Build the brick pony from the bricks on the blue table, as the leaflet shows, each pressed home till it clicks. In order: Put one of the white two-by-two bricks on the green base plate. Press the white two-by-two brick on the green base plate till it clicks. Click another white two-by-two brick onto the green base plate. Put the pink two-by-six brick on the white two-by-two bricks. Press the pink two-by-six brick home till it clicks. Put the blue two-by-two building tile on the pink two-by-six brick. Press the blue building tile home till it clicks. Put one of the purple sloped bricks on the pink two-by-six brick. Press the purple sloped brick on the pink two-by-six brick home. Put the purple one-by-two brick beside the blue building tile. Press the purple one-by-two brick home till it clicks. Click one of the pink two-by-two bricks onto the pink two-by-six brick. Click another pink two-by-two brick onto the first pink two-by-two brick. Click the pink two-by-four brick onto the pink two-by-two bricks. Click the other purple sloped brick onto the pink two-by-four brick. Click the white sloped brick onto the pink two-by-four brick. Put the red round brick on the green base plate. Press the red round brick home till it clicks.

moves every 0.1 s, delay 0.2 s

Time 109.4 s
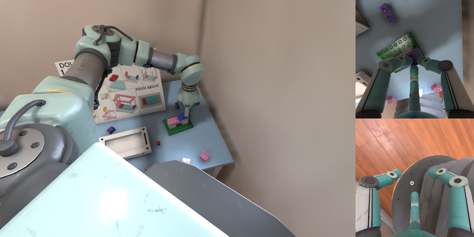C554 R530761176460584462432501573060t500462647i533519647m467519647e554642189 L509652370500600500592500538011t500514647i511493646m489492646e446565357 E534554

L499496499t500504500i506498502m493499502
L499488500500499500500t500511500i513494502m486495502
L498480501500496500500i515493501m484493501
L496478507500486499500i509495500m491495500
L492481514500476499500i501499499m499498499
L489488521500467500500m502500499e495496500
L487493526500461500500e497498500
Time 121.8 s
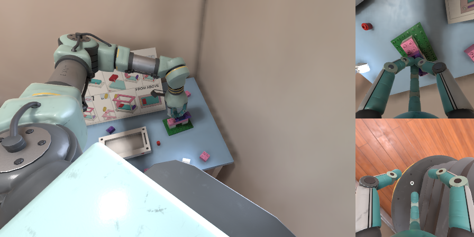C554 R530760175460584462432501573060t500462647i533519647m467519647e554642188 L496650365500600500464500593000t500507647i507496647m494496648e430568353 E534554

L499507499t500485492i482510489m518511488
L499507499t500480488i477514482m524515481
Lt500484491i481512487m521513486
Lt500489494i487509491m515509490
Lt500491496i490507494m512508493
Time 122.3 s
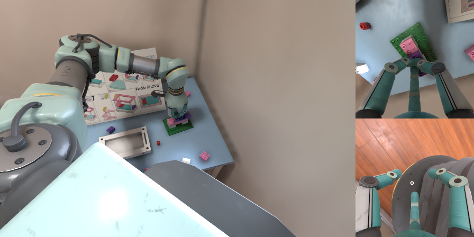C554 R530760176460584462432501573060t500462647i533519647m467519647e554642188 L496651366500600501464499593000t500505647i505496647m494496648e431569353 E534554

Lt500490495i489508493m513509492
Li487508492m515509490
L499506498t500489494i487509492m515510490
L499502498t500488494i486509491m516510489
L499496498m517511489
L499485498499502500500t500497496i494505494m508505493
L499475498500504500500t500515499i510495499m491495498
L499474498t500526500i521488500m479488499
L499482498i521487501m478488500
L500491498500501500500t500515500m484491501
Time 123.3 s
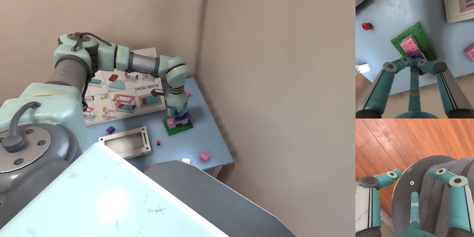C554 R530760175460584462432501573060t500462647i533519647m467519647e554642187 L496648365500600500465500594000t500508646i507496646m493496646e430567353 E534554

Li507496500
hold
hold
B499500500
B493503500
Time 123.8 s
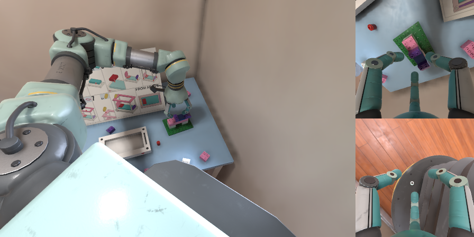C554 R530760175460584462432501573060t500462647i533519647m467519647e554642188 L496644365500600500467500594049t500533646i528483647m472484647e429565353 E534554

B481509500
B467516500
B455521501
B447525501
B443527501
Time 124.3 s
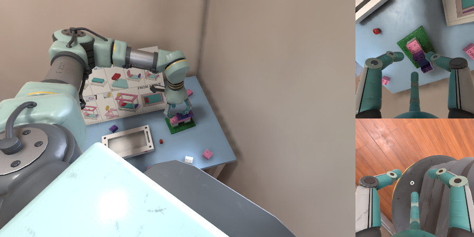C554 R528760174460583462432501573060t500462647i533519647m467519647e551641186 L494644363499600500467500594049t500533646i528483647m472484647e426565351 E534554

B444526501
B449524501
B458520500
B470514500
B484507500
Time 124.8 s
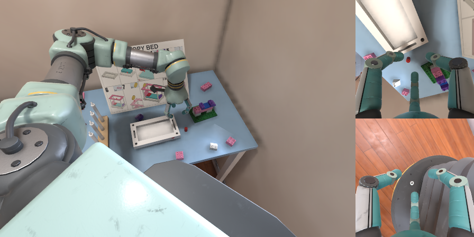C554 R531760176461584462432501573060t500462647i533519647m467519647e555642188 L496644365500600501467500594049t500533646i528483647m472484647e431565354 E534554

hold
hold
hold
hold
hold
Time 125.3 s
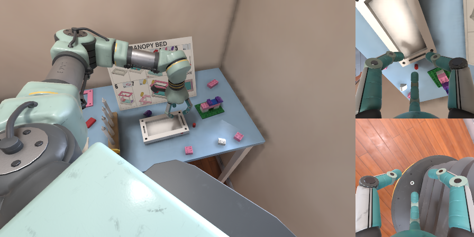C554 R531760175460584462432501573060t500462647i533519647m467519647e554642188 L497644365500600500467500594049t500533646i528483647m472484647e430565354 E534554

hold
hold
hold
hold
hold
